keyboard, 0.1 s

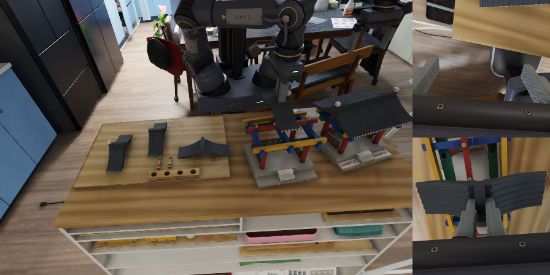R 188 389 579, 0 100 0, -11 0 99, 11. L 537 363 809, 0 100 0, -99 0 -14, 110. Base. Camera 650, -5 68 73, 100 8 0

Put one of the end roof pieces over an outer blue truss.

R> d23 r1 s1 x11
